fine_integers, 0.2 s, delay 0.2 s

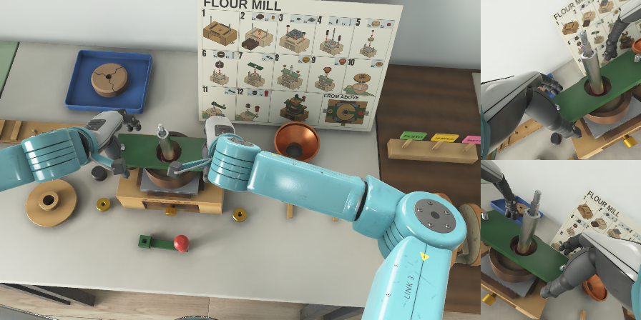R 481 -51 153, 0 20 -98, 100 2 0, 88, tips 15 -4 125, 23 98 126, 6 98 125. L 479 110 152, 1 -22 -98, -100 -2 0, 88, tips 15 5 125, 24 -98 125, 6 -98 126. Base. Camera 119 -123 918, 42 1 -91, 6 -100 2
48052,-5081,15292,-20965,-21289,-2166,8765,1535,-436,12469,2350,9832,12580,614,9826,12536,47858,11033,15155,21294,-20835,2395,8798,1504,480,12456,2416,-9848,12532,625,-9789,12558,0,0,0

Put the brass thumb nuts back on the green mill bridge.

47940,-7824,16269,-21195,-21521,-1788,6559,1543,743,12475,2345,8734,12588,613,8550,12536,47517,11419,17048,21294,-20834,2394,8184,1504,-20,12456,2415,-9248,12532,625,-9289,12558,-4,2,0
